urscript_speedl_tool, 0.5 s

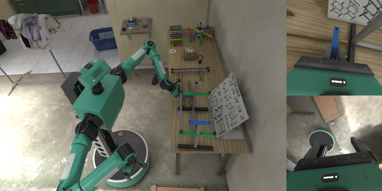R -180 1084 413, 0 100 0, -32 0 -95, 110. L 203 1258 1078, 74 67 -4, -6 0 -100, 19. Base. Camera 1340, -8 75 66, 99 11 0

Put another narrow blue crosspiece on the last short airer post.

speedl(in_tool([0.000, 0.000, 0.000, 0.00, 0.00, 0.00]), a=5) # right
rq_move(0) # right
speedl(in_tool([0.177, -0.010, -0.135, -0.04, 0.00, 0.01]), a=5) # left
rq_move(255) # left
set_base([0.000, 0.000, 0.000])
